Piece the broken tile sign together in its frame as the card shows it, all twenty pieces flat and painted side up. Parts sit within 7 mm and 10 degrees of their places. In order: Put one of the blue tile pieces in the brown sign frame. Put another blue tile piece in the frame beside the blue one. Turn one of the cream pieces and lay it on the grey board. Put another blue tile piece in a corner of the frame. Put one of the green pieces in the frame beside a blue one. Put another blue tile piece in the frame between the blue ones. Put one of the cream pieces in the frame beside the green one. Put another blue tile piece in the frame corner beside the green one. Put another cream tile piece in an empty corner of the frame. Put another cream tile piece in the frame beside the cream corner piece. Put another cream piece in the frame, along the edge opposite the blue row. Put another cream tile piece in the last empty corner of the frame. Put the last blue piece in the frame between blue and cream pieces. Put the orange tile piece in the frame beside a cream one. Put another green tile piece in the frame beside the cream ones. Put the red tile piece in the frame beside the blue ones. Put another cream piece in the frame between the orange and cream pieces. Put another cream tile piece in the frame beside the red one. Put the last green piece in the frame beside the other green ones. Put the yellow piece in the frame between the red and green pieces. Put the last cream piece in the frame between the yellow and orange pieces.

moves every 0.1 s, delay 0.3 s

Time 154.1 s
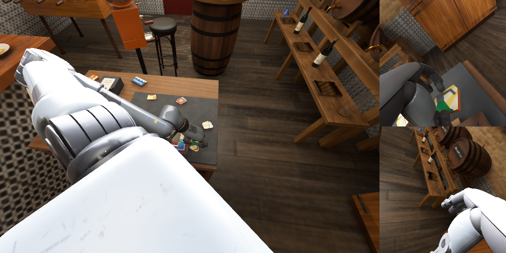C557 R633544274500600500573500569096t517487622i529606623m506607625r482607621e615538178 L507662322502600499400502505020t517479608i526430610m506455563r487458557e411561319 E547557

L482501511501476501500
L481501511501477501500
L481501511500478500500
L482501510500479500500
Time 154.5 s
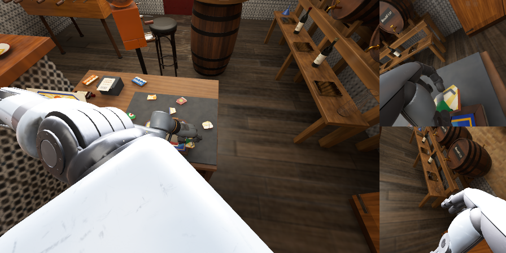C557 R633544274500600500573500569096t517487622i529606623m506607625r482607621e615538178 L499662326503600500405503469020t517479608i526430610m506455563r487458557e400571298 E547557

L482500510501480501500e502516463
L482500510501480501500e504515465
L482500510500481500500e508517463
L482500510500482500500
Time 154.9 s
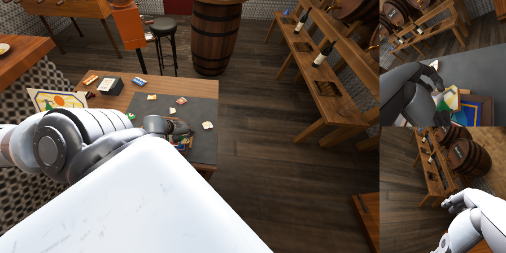C557 R633544274500600500573500569096t517487622i529606623m506607625r482607621e615538178 L491662331503600500420502440020t517479608i526430610m506455563r487458557e398579279 E547557

L482500510500482501500
L482500510500483501500
L483500510501484500500
L483500510501484500500
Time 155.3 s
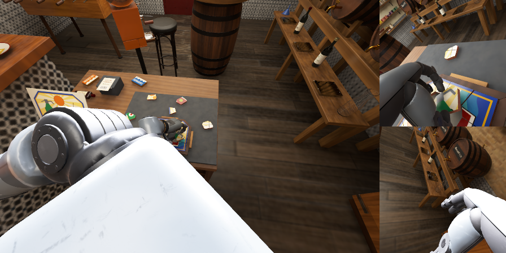C557 R633543274500600500573500569096t517487622i529606623m506607625r482607621e615538178 L483662335502600501440502420020t517479608i526430610m506455563r487458557e400585264 E547557

L482500510500485500500
L482500510500486500500
L482500510500487501500
L483500510500487501500
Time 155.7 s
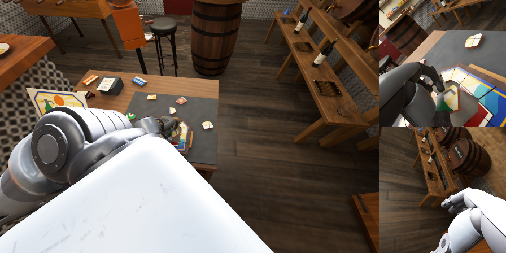C557 R633544274500600500573500569096t517487622i529606623m506607625r482607621e615538178 L476662339501600502462502408020t517479608i526430610m506455563r487458557e405589255 E547557

L483500510500488500500
L483500510501489500500
L482500510501489500500
L482501510500490500500e504504499
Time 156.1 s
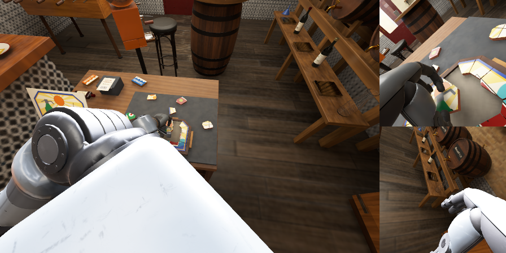C557 R633544274500600500573500569096t517487622i529606623m506607625r482607621e615538178 L468662343501600501481502402020t517479608i526430610m506455563r487458557e409593250 E547557

L484502509500491500500e503503501
L486504508500493501500
L490504506500495501500
L494502504500497500500
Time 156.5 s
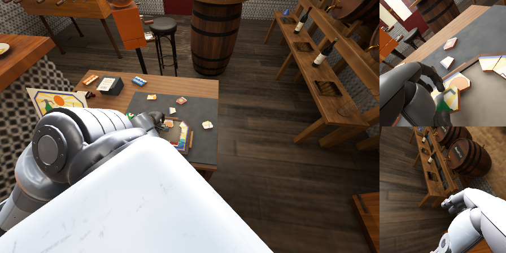C557 R633544274500600500573500569096t517487622i529606623m506607625r482607621e615538178 L460662347501600502497502400020t517479608i526430610m506455563r487458557e411595249 E547557

L497501502
hold
hold
L497502498501499500500
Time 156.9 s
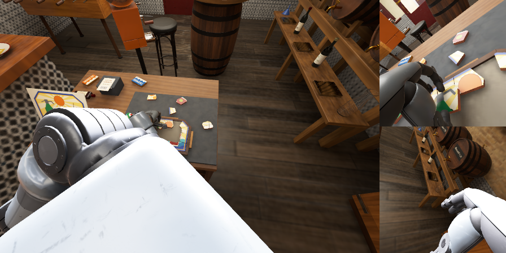C557 R633544274500600500573500569096t517487622i529606623m506607625r482607621e615538178 L456664350500600502505502400020t517479608i526430610m506455563r487458557e412597249 E547557

L495506497
L497507497500499500500
L499507499
L500506501
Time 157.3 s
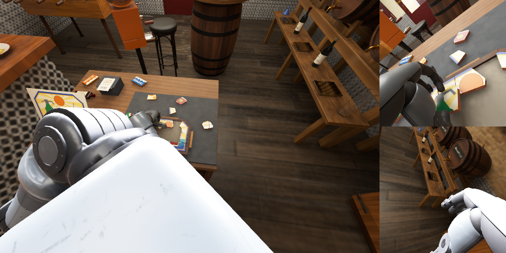C557 R633544274500600500573500569096t517487622i529606623m506607625r482607621e615538178 L455664350500600502506502400020t517479608i526430610m506455563r487458557e413597248 E547557

L500504502
L499503502
Lt502496499i500506497r500499500
Lt501499500i500502499r500499500
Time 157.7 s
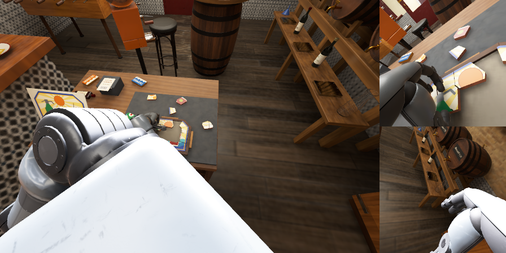C557 R633544274500600500573500569096t517487622i529606623m506607625r482607621e615538178 L454668349500600502507502400020t517479608i526430610m506455563r487458557e414598248 E547557

L500500499t500501500i500499500r500501500
Lt499501500i500498500r500501500
Lt499502499i500497500
Lt500501500m500501504r500501503
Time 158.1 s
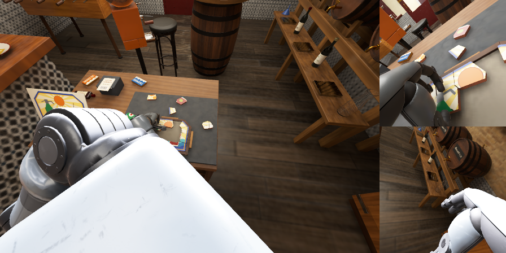C557 R633544274500600500573500569096t517487622i529606623m506607625r482607621e615538178 L454668350500600502507502400020t517479608i526430609m506455563r486457557e414598248 E547557

L500499500m500501507r500501505
L500496500m500502508r500501507
L501492502t500502500i500497500m500500506r500501506
L507488511500495500500t500504500i500496500m500500505r500500505
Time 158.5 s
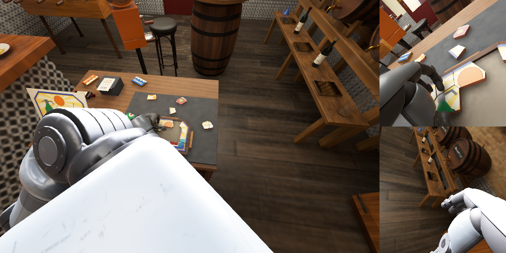C557 R633544274500600500573500569096t517487622i529606623m506607625r482607621e615538178 L454668350500600502507502400023t516481608i526427609m506456564r487459557e414598248 E547557

L514486523500490500500m500499503r500500503
L523491537500484500500e524534537
L529497547500479500500
L532499553500477500500m500500501
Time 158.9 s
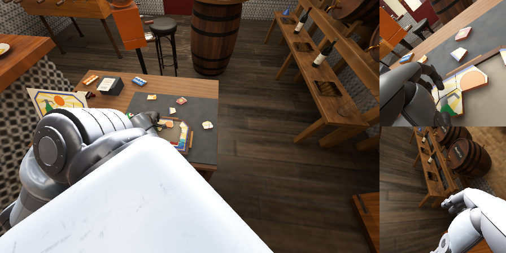C557 R633544274500600500573500569096t517487622i529606623m506607625r482607621e615538179 L455665352500600502510502401025t517482608i527425609m506457573r487460565e415599249 E547557

L532499554500477500500
L532498553500477500500e553521561
L532499551501477500500e553511561
L529504548501478501500
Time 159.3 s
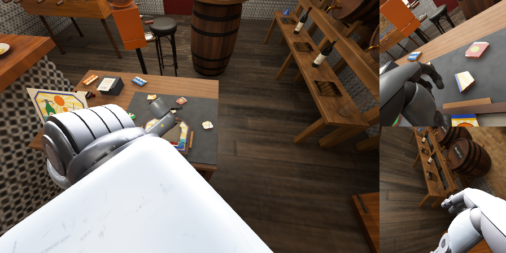C557 R633544274500600500573500569096t517487622i529606623m506607625r482607621e615538178 L466663370500600502537501407029t517485608i527423609m506456574r487460566e429615268 E547557

L525509543500481501500
L519509532500486500500
L512507520501491500500
L505504509
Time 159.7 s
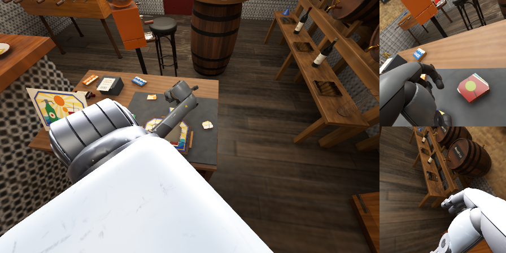C557 R633544274500600500573500569096t517487622i529606623m506607625r482607621e615538178 L480664391499600501565501424028t517485608i527423609m506456575r487460566e452621293 E547557

L501500503501499500500
hold
hold
L503505498500501500500
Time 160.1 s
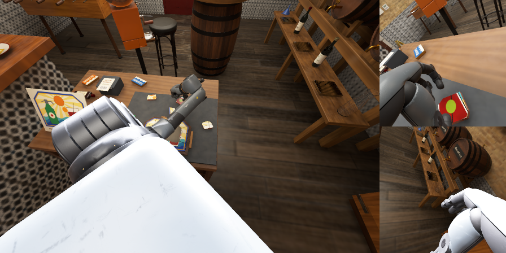C557 R633544274500600500573500569096t517487622i529606623m506607625r482607621e615538178 L486667401498600501575502434028t517485608i527423609m506456575r487460566e463618304 E547557

L505509497
L504510498500501500500
L502509499
L500508500
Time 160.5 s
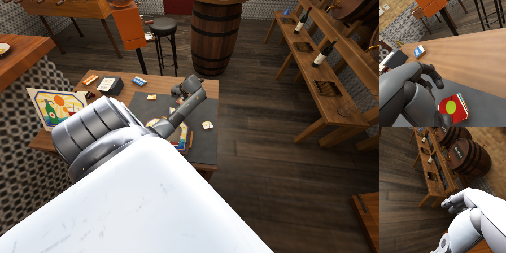C557 R633544274500600500573500569096t517487622i529606623m506607625r482607621e615538178 L487668401499600501575502434028t517485608i527423609m506456575r487460566e464618304 E547557

L499508500t501497500i500502500
Lt501495500i500504500
Li499505500
L500500500t500500499i500501499
